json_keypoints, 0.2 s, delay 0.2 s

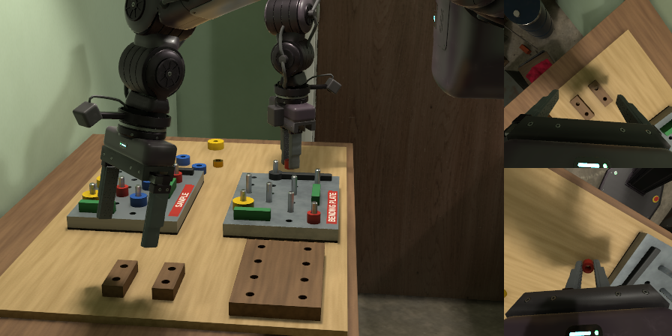R 381 -188 43, 0 0 -100, -52 86 0, 21. L 567 330 120, 16 17 -97, 70 -71 0, 110. Base. Camera 297 1242 523, 11 -94 -33, -99 -11 0
{"right": {"points": [380.9, -188.4, 163.5, 391.5, -205.3, 43.4, 370.5, -170.4, 43.5]}, "left": {"points": [547.4, 309.9, 236.5, 612.7, 283.9, 119.6, 521.2, 376.3, 120.2]}, "base": [0.0, 0.0, 0.000]}

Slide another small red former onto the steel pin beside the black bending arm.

{"right": {"points": [349.3, -120.0, 202.0, 357.0, -126.7, 82.0, 342.1, -112.9, 82.0]}, "left": {"points": [547.3, 310.9, 236.3, 612.7, 284.8, 119.4, 521.2, 377.1, 119.9]}, "base": [0.0, 0.1, 0.000]}
